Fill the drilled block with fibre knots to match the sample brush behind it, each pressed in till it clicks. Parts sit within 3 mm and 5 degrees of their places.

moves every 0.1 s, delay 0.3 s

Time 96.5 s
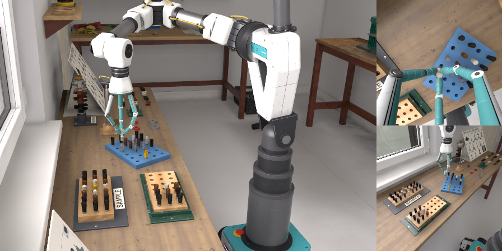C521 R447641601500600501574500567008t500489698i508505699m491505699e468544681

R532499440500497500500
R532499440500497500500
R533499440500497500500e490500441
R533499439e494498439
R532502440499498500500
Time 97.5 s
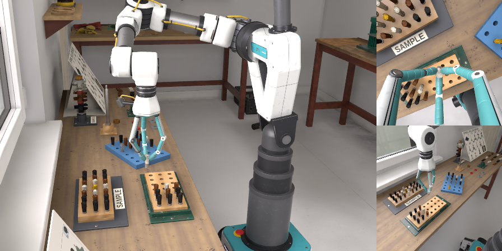C521 R474642550500600500569500572008t500489698i508505699m491505699e459543630

R503513496
hold
R501501500
hold
hold
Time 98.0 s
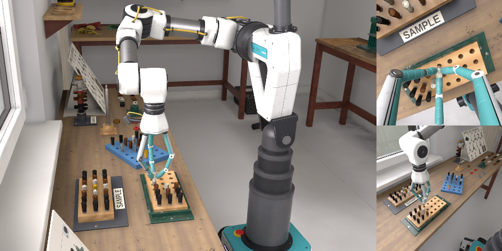C521 R479650541500600500568500573008t500489698i508505699m491505699e459548623

hold
R501500500
R501501500
R501504501
R501506500
R501508500
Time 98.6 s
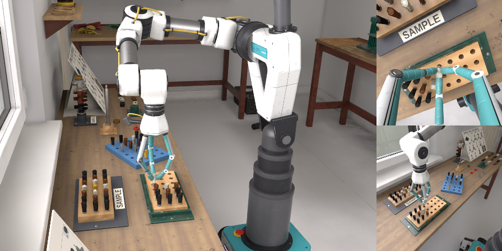C521 R479651541500600500568500573008t500489698i508505699m491505699e459548623

R501509499
R501509499
R501507499
R501504500
hold
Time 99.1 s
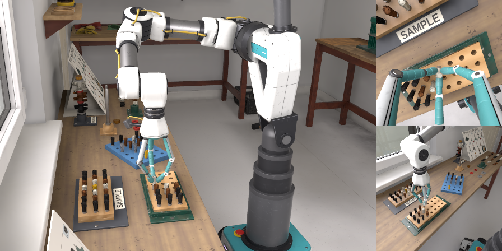C521 R479654541500600500568500573008t500489698i508505699m491505699e459550622

hold
hold
Rt500508497i488493495m512493495
Rt500503499i496498498m504498498
Rt500499500i501500500m499500500
